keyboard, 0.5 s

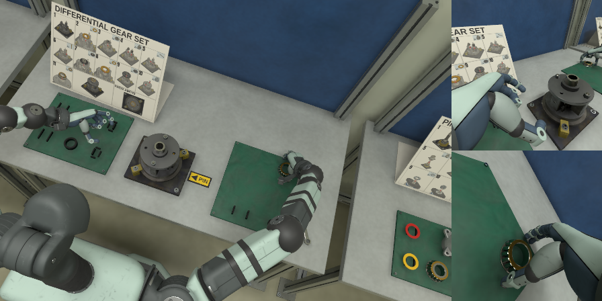R 378 1153 502, -1 100 0, -4 0 100, 74, tips 13 -4 105, 20 83 105, 5 82 106, -8 34 55. L -237 995 520, 66 67 -35, -47 0 -88, 39, tips 12 -4 97, 13 -75 98, 6 -36 62, -8 -34 55. Base. Camera 2039, 12 89 43, 99 -13 0

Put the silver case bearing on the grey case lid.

R> a1 f4 x3 thumb 0 2 0 index 0 -6 1 middle 0 -3 0
